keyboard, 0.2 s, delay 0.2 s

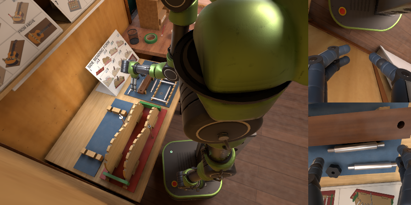R -218 983 850, -1 100 0, -38 0 -93, 126, tips 0 -75 145, 12 74 147, -12 74 147. L 125 1185 176, 0 100 0, 100 0 4, 34, tips 0 26 146, 12 -25 147, -12 -25 147. Base. Camera 1846, -8 83 56, 99 10 0

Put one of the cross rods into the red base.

R> f9
